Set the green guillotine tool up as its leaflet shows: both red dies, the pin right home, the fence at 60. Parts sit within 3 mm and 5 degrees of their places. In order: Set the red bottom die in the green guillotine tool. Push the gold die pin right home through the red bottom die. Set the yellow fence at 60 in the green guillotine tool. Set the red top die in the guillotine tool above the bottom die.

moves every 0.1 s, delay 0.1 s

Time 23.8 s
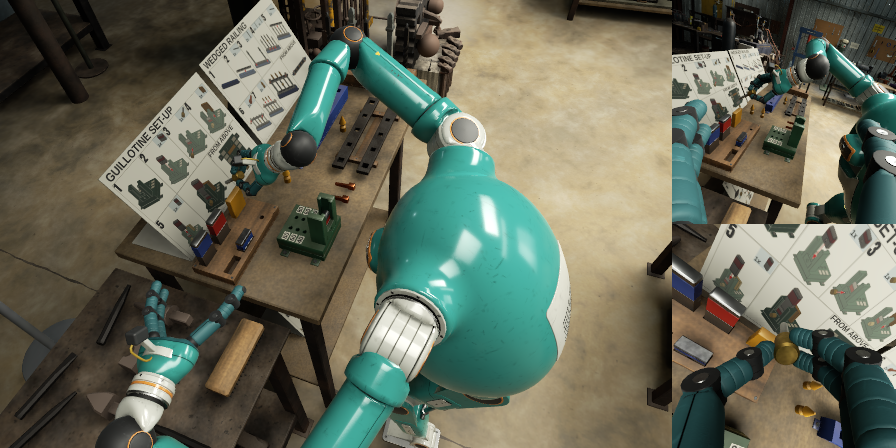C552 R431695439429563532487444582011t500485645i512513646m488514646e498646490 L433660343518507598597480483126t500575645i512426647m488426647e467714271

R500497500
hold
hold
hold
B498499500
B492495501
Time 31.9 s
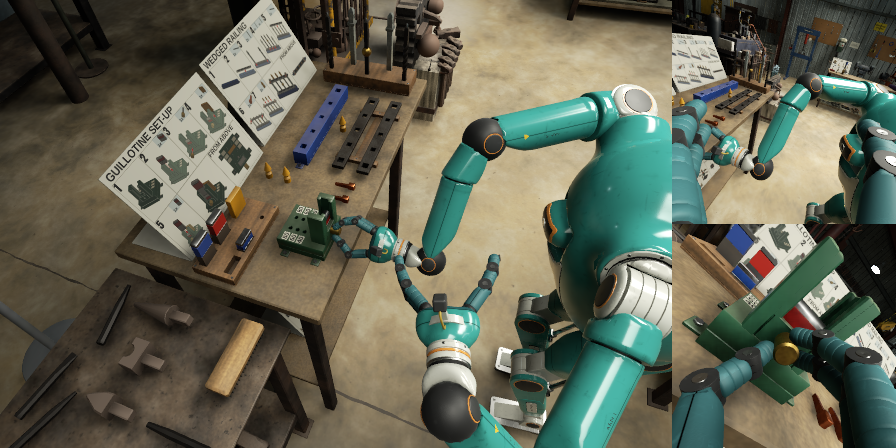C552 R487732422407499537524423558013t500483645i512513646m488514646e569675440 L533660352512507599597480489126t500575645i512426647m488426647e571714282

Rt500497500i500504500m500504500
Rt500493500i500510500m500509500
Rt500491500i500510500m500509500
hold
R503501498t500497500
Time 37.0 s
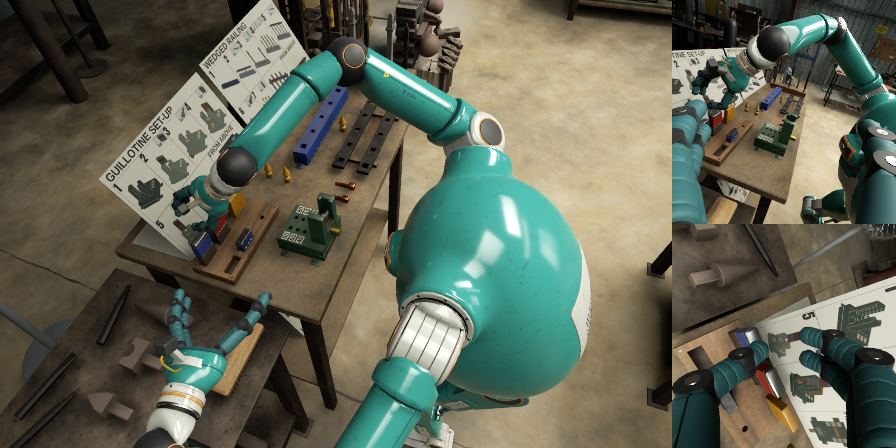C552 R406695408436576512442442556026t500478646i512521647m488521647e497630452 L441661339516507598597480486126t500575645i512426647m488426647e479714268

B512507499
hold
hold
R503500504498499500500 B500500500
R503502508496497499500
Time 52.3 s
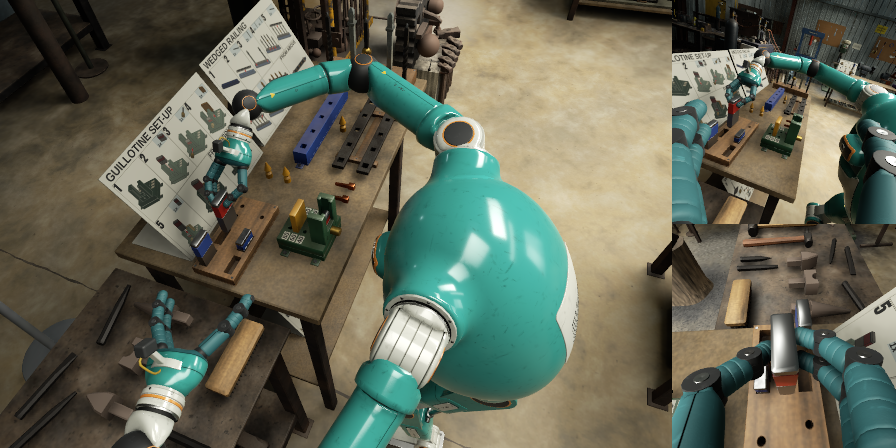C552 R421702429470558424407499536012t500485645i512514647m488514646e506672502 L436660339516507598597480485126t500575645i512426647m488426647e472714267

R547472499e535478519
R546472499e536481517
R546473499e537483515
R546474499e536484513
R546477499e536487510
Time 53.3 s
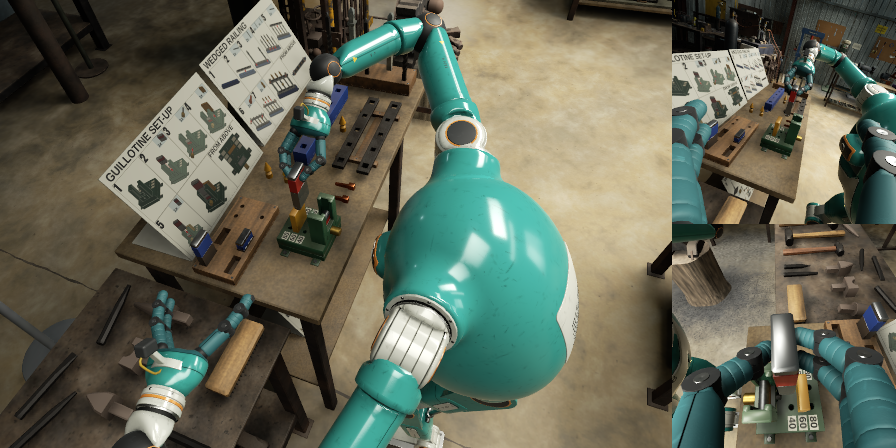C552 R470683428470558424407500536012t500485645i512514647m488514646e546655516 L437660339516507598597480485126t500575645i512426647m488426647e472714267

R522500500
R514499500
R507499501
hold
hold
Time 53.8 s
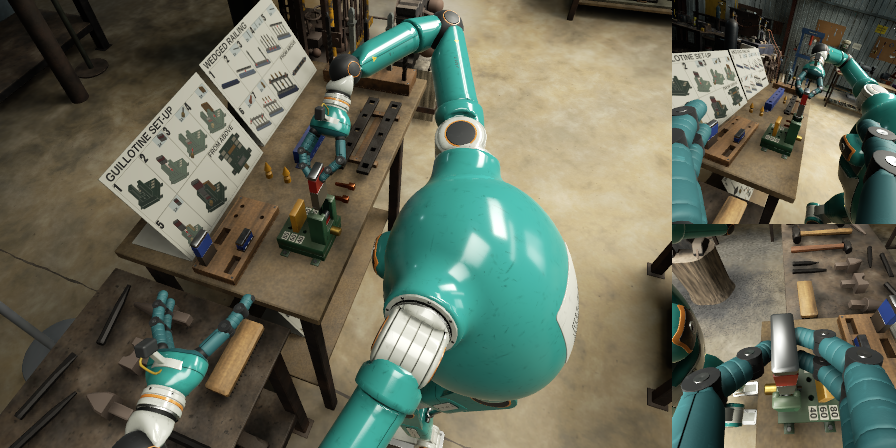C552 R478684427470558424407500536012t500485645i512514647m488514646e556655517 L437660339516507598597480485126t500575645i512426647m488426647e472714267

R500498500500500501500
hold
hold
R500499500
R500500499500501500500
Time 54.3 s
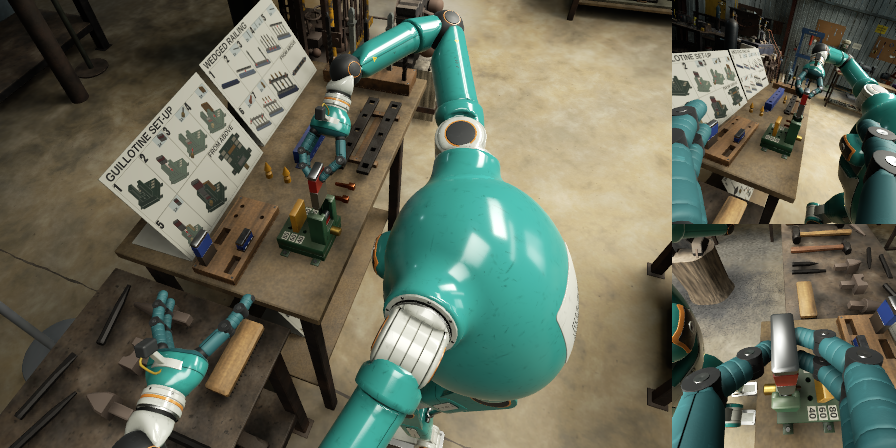C552 R478684427470558424407499536012t500485645i512514647m488514646e556655517 L437660339516507598597480485126t500575645i512426647m488426647e472714267

R501502499
R501503499501501500500
R501505500
R501506499500501500500
R501509500500501500500
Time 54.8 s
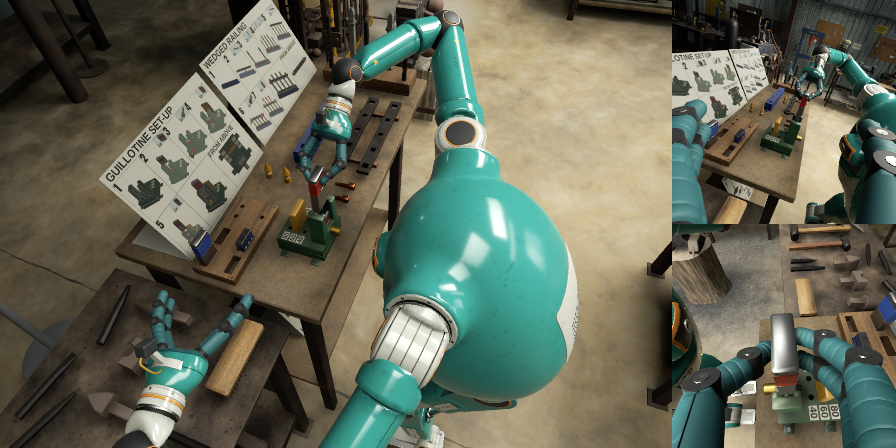C552 R478686427469558425407499538012t500485645i512514647m488514646e556655517 L437660339516507598597480485126t500575645i512426647m488426647e472714267

R500510500
R500512500
R500513500
R500512501
R501510500
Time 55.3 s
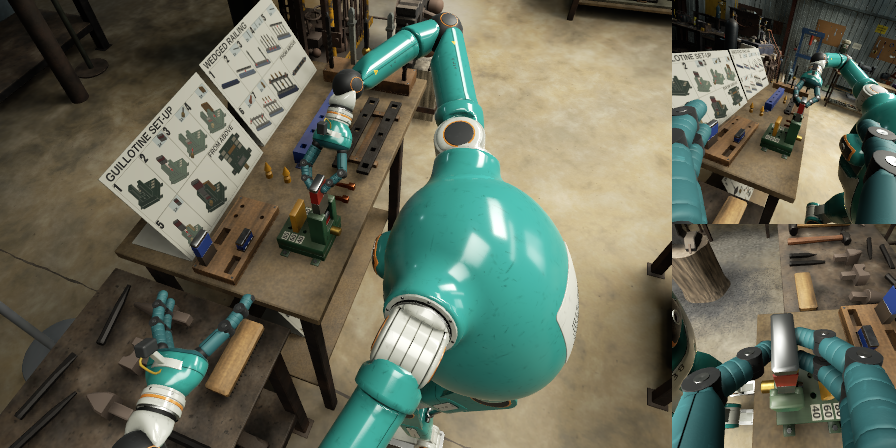C552 R478693427468558425408499538012t500485645i512514647m488514646e556656517 L437661339516507598597480485126t500575645i512426647m488426647e472714267

R501509500
R500506500m500473486
R500503500
R500501500
hold
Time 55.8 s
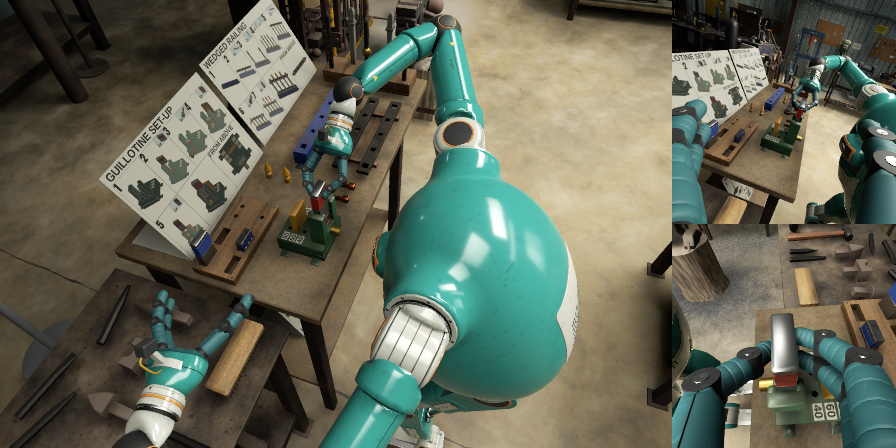C552 R478697427468558425408499538012t500485645i512514647m488514646e555658518 L437660339516507598597480485126t500575645i512426647m488426647e472714267

hold
R500501500t500517492i500485494m500486494
R500500500t500500501i500499500m500499500
Rt500499500i500501500m500501500
Rt500498500i500503500m500503500
R500500499t500497499i500504499m500504499
Rt500493499i500508499m500507499
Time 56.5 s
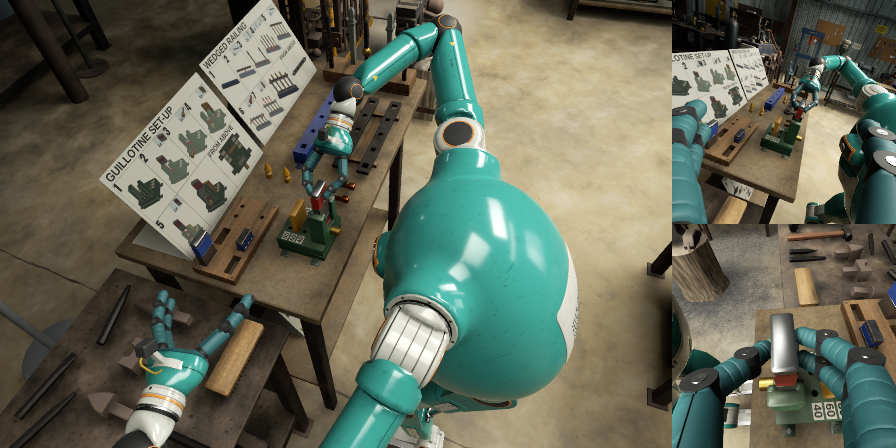C552 R478697427468558425408499538018t500482645i512517647m488517647e556658518 L437661339516507598597480485126t500575645i512426647m488426647e472714267

R501497500t500492500i500507500m500506500
R501493502t500495500i500505500
R502486504
R502480505t500496500i500505500m500505500
R502474507t500491500i500509500m500510500
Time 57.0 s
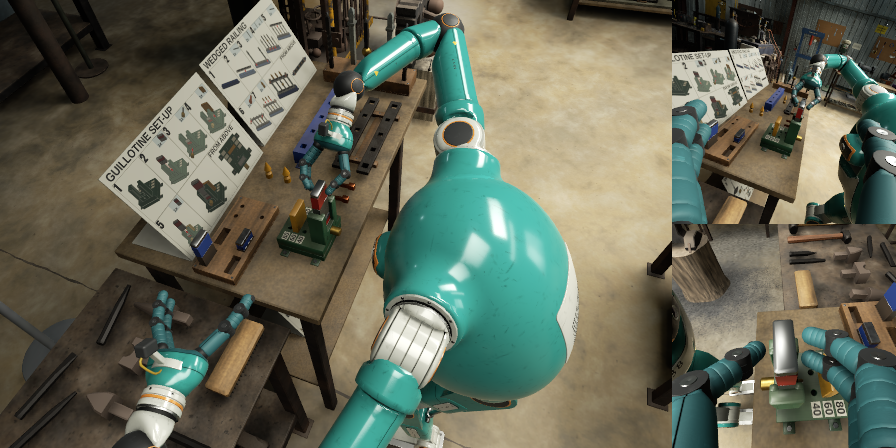C552 R479693428468558425408499538031t500475645i512524647m488523646e557657517 L437661339516507598597480485126t500575645i512426647m488426647e472714267

R501470509
R501467513i500506500
R500466515
R500468516
R499473515
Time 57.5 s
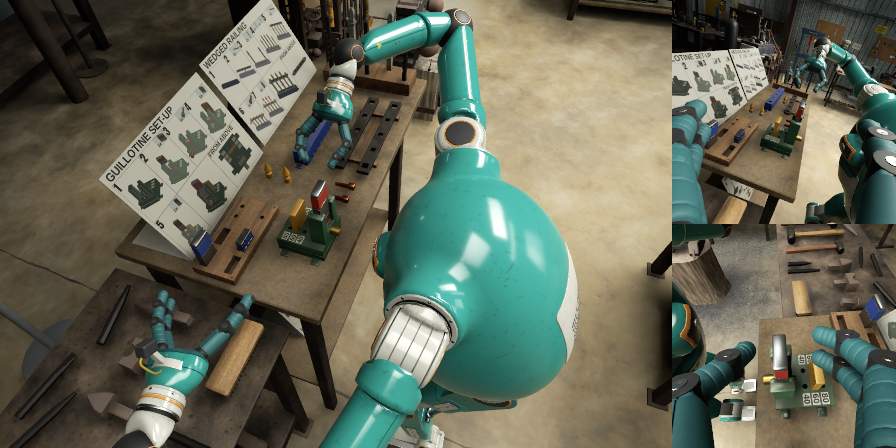C552 R479676434468558425408499538049t500466645i512533647m488533647e561654516 L437660339516507598597480485126t500575645i512426647m488426647e472714267

R499480510
R499487506
R500494503
hold
hold
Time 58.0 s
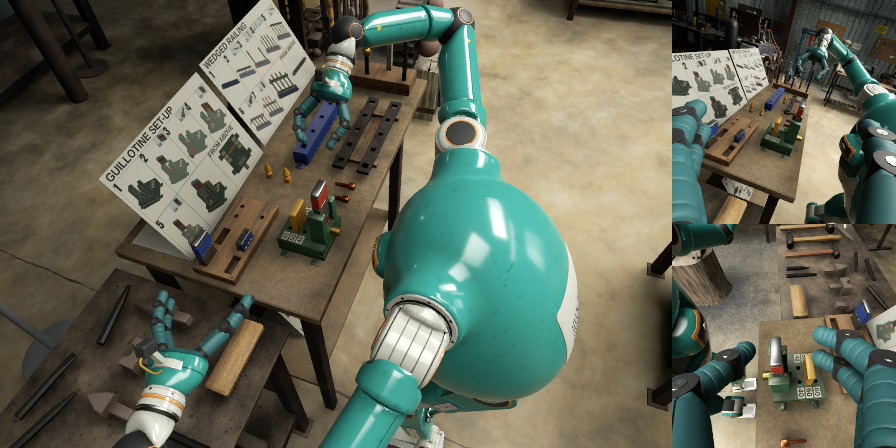C552 R479668439468558425408499538049t500466645i512533647m488533647e562653516 L437661339516507598597480485126t500575645i512426647m488426647e472714267

hold
hold
hold
hold
hold
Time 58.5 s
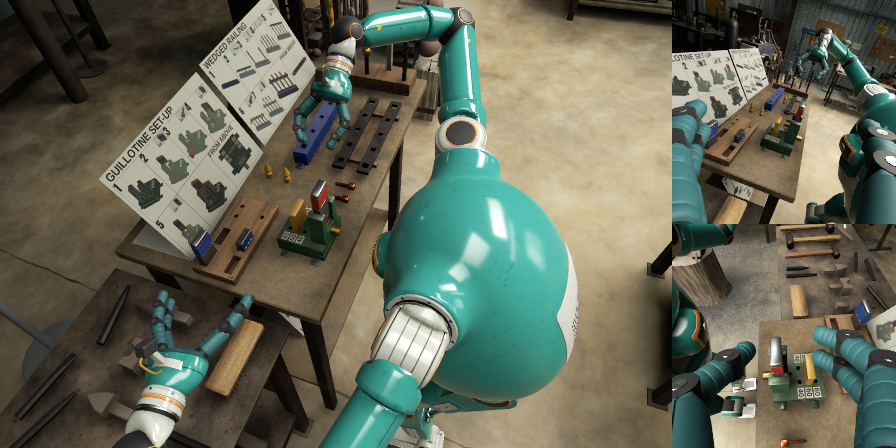C552 R479668439468558425408499538049t500466645i512533647m488533647e562653516 L437660339516507598597480485126t500575645i512426647m488426647e472714267

hold
hold
hold
hold
hold
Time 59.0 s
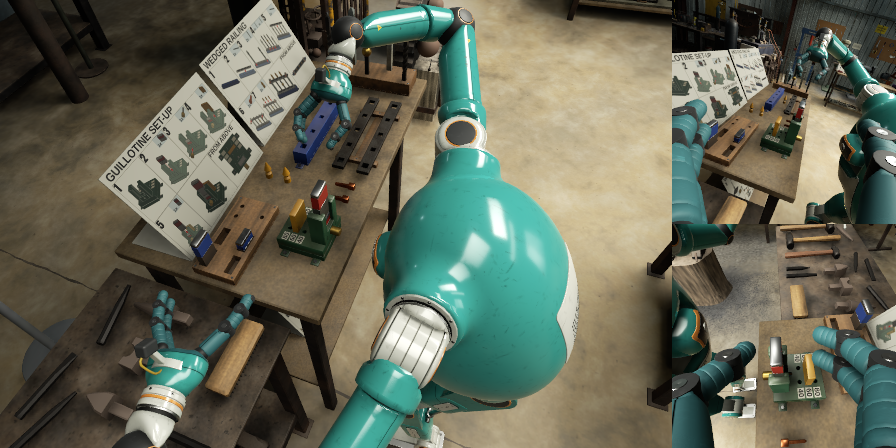C552 R479668438468558425408499538049t500466645i512533647m488533647e562653516 L437660339516507598597480485126t500575645i512426647m488426647e472714267

done
